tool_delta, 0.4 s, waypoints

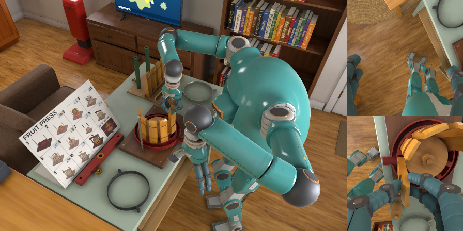R -10 912 933, -4 100 2, -87 -5 49, 5, tips 0 -12 144, 12 11 146, -12 10 146. L 60 761 506, -1 100 0, -47 -1 88, 126, tips 0 75 145, 12 -74 147, -12 -74 147. Base. Camera 1129, 0 71 70, 100 0 0

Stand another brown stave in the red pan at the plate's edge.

R505501503499497491495t500517492i500487494m500484493 L500500500 B500500500
